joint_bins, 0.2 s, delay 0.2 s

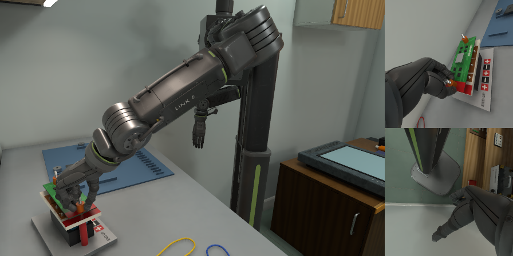R joints -58 10 -3 131 3 -71 -75, 86 -249 804, -5 -60 -80, 10 79 -60, 81, tips 13 -10 103, 18 89 104, 3 90 105, -11 90 102, -24 88 86. L joints 53 94 -88 82 133 -23 -46, 408 587 971, 4 -2 -100, -100 7 -4, 13, tips 11 -27 104, 20 -53 105, 5 -51 105, -9 -36 47, -18 -35 43. Torso joints 844. Base. Camera 220 1046 1285, -6 -95 -31, -100 5 3

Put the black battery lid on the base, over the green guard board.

128 128 128 128 128 128 128 255 128 128 128 128 128 128 128 128 128 128 128 128 128 128 128 129 135 138 135 113 120 143 62 129 128 128 128 129 128 128 128 128 128 129 130 128 129 130 128 128 128 128
